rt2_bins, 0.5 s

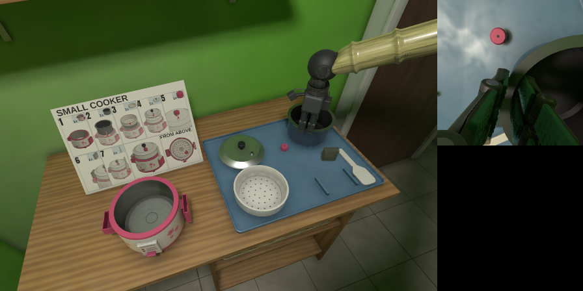R 661 -382 939, -1 1 -100, 51 -86 -1, 15. Base. Camera 267 184 1531, 61 -32 -73, -52 -85 -6

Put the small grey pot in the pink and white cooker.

0 123 185 163 127 127 144 255 128 128 128
